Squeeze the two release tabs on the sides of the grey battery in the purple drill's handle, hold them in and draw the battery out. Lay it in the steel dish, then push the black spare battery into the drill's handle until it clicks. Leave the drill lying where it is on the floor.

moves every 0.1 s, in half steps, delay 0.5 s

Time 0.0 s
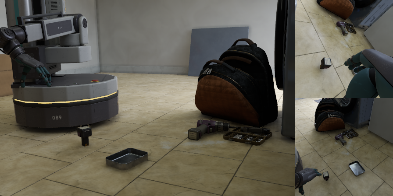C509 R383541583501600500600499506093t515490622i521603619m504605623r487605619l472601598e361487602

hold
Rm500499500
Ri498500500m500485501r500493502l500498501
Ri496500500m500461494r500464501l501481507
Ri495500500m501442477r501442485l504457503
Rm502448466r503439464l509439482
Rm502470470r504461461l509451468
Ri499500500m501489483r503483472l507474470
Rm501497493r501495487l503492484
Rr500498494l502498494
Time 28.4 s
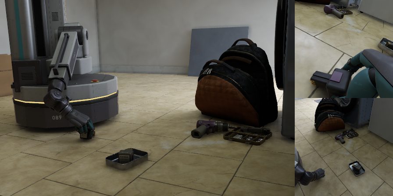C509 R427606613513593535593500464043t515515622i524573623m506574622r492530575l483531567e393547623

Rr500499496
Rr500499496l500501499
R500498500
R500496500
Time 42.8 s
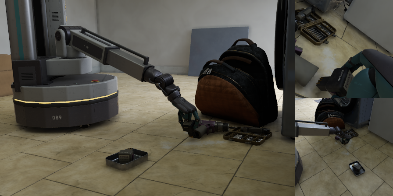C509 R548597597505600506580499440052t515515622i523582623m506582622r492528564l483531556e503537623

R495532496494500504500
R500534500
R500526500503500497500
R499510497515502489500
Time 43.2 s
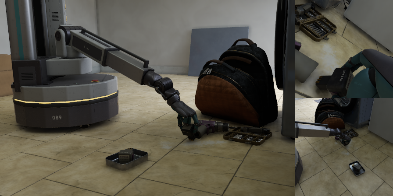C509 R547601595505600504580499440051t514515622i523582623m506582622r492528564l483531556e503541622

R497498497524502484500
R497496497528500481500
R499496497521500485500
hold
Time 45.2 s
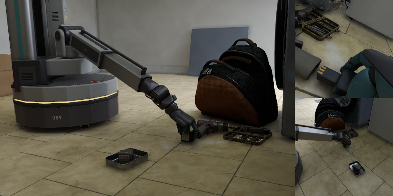C509 R548607596513597520582501442048t515517622i523580623m506581623r492529565l483531557e499549614

R504502500499500506500
R507502503
R506500507
R502496505
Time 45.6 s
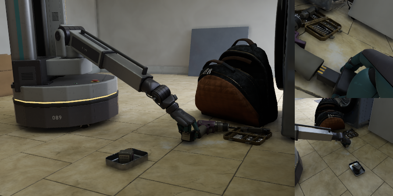C509 R548607596512597520582502443048t515517622i523580623m506580623r492529564l483531557e500548615

R501492503503500499500
R501496503506500496500
R503500503509500493500
R503502503514500488500
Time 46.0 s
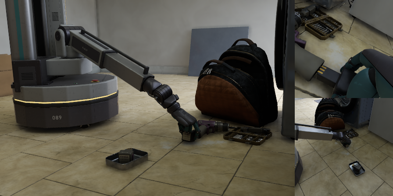C509 R549608597509598520582504443048t515517622i523580623m506580623r492529564l483531557e502548615

R505502504517500486500
R506502507516500487500
R507500509513500490500
R506498507509500495500
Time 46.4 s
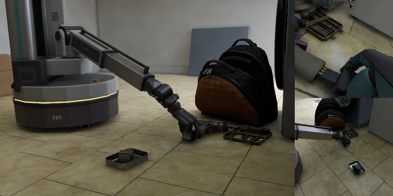C509 R549607598511597522582504443048t515517622i523580623m506580623r492529564l483531557e502548614

hold
hold
hold
R504498506501500498500
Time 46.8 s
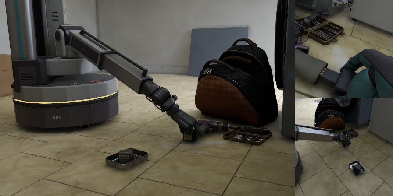C509 R551608599518593532582503444048t515517622i523580623m506580623r492529564l483531557e500551612

R509498515
R517498522
R520498526t501527492i500489499
R518498523
R514498519
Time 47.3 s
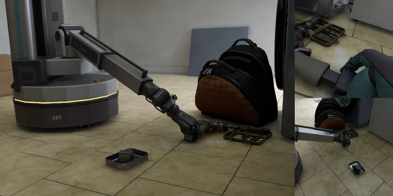C509 R551608600520591535583503444048t515517622i523580623m506580623r492529564l483531557e500552611

R511498515
R508498512
R506498507
hold
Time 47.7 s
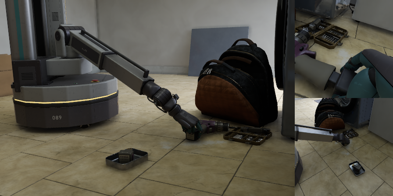C509 R555608605521591535583503444048t514517622i523580623m506580623r492529564l483531557e503552615

R501500503
hold
Rt503524494i500491500m501486498
R499498497t503519495i500493500m501488498
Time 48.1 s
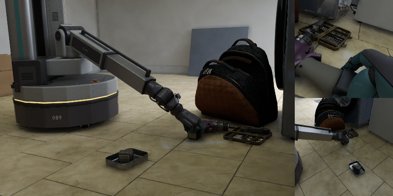C509 R557608607521591535582503444048t513517622i523579623m506580622r492529564l483531557e504552617

R496500494t503516496i500494500m501490498
Rt502514497i500495500m500491499
Rt501512498i500496500m500492499
Rt500511498
Ri499497500
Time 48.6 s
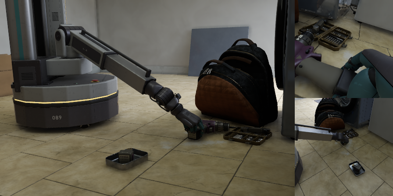C509 R557608607521591535582503443048t513517622i523580623m506581623r492529564l483531557e504552618

R498498499t500508499i499498500m500494499
Rt500503500i500499500m500498500r500500499l500499500
Rt500499500i501500500m500501500r500500499l500500499
Rr499500500l500501500
Rt500499500i500501500m500501500r500500501l500501500
R500500500t500499500i500501500r500500501
Rt500497500i500503500m500503500
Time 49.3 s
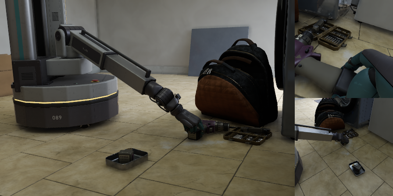C509 R556608607521591535583503444050t515516622i523581623m507581623r492529564l483531557e504552617

R500500500t500492499i500507499m500506499r500500503l500499504
Rt500488499i500510499m500509499r499501507l500500509
Rt500489500i500510499m500509500r499501505l500500506
Rt500494500m500505500l500501508
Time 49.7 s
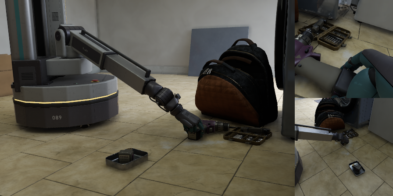C509 R556608607521591536583503444054t515514622i524582623m507583623r492529565l483532556e503552617

Ri500502500r500501503l500501504
R500498500i500499500r500501503l500501504
R500492500r500501503
R500482500r500501503l500501502
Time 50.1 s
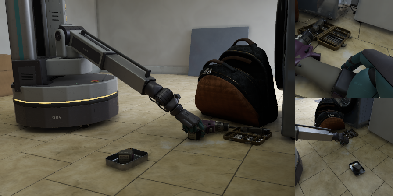C509 R556608607521591536583503444074t515503622i524592622m507592623r492530571l482531563e504552617

R500464500l500501502
R500444500r500500502
R500424500l500500503
R500412500
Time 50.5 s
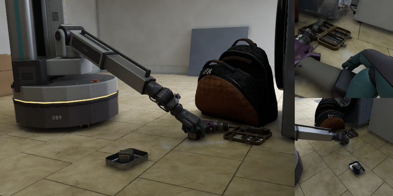C509 R556608607521591536583503444078t515501622i524594622m507594623r492531574l482532566e504552617

R499414502
R500426500
R502442501
R500460500
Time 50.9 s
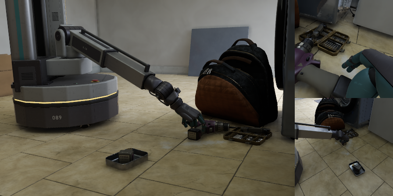C509 R556597607521591535583503444077t515501622i524593622m507594623r492531578l482533569e503542617

R500478500
hold
hold
hold
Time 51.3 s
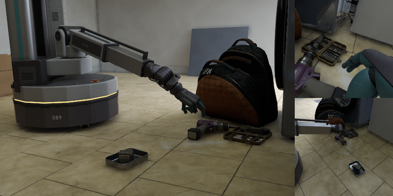C509 R556582607521591535583503444077t515501622i524593622m507594623r492531578l482533570e503531618

hold
hold
R502502501
hold
hold
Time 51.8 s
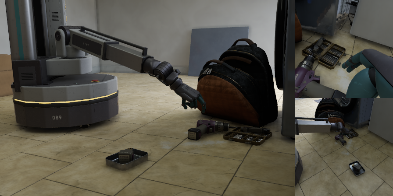C509 R556578607521591536583503444077t515501622i524593622m507594623r492531578l482533570e502526618

hold
hold
hold
hold
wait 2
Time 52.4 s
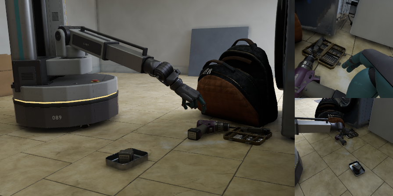C509 R556578607521591536583503444077t515501622i524593622m507594623r492531578l482533570e503526618

hold
hold
hold
hold
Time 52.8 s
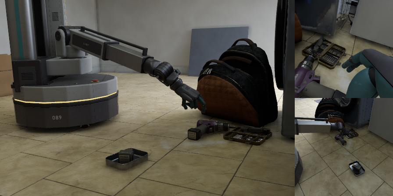C509 R556578607521591536583503444077t515501622i524593622m507594623r492531578l482533570e503526618

hold
hold
hold
hold
